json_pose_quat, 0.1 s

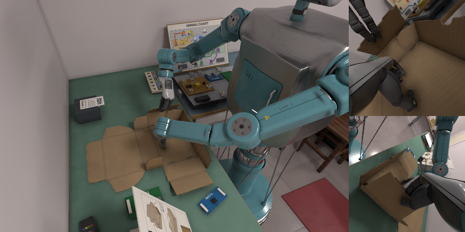R 427 -213 130, 31 -15 -94, 10 99 -13, 3, tips 13 39 124, 21 55 125, 4 59 127. L 464 -128 -1, 1 0 -100, 9 100 0, 30, tips 14 -16 107, 16 -78 108, 6 -44 74. Base. Camera 662 467 728, -29 -68 -67, -92 39 1
{"right": {"position": [0.427, -0.213, 0.130], "rotation": [0.159, 0.039, 0.984, -0.071], "gripper": 0.003, "thumb": [0.013, 0.039, 0.124], "index": [0.021, 0.055, 0.125], "middle": [0.004, 0.059, 0.127]}, "left": {"position": [0.464, -0.128, -0.001], "rotation": [0.004, 0.045, 0.999, -0.001], "gripper": 0.030, "thumb": [0.014, -0.016, 0.107], "index": [0.016, -0.078, 0.108], "middle": [0.006, -0.044, 0.074]}, "base": [0.000, 0.000, 0.000]}

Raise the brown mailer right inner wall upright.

{"right": {"position": [0.428, -0.234, 0.135], "rotation": [0.161, 0.043, 0.985, -0.041], "gripper": 0.006, "thumb": [0.013, 0.037, 0.124], "index": [0.021, 0.058, 0.125], "middle": [0.003, 0.061, 0.127]}, "left": {"position": [0.461, -0.125, -0.014], "rotation": [-0.001, 0.047, 0.999, -0.002], "gripper": 0.034, "thumb": [0.015, -0.013, 0.110], "index": [0.016, -0.080, 0.109], "middle": [0.006, -0.044, 0.075]}}
